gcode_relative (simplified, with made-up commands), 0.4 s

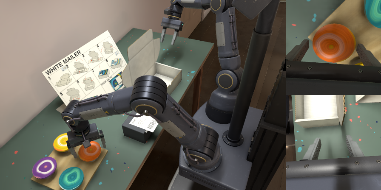R 448 -339 161, 3 59 -81, 100 -5 0, 57. L 463 376 55, 0 0 -100, 64 77 0, 110. Base. Camera -66 727 872, 41 -61 -68, -87 -49 -9

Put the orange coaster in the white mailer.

T1 G91 G1 X0.0 Y-0.2 Z0.3
T2 G91 G1 X-0.1 Y0.1 Z-1.6 A0.0 B0.1 C0.1 S89.0
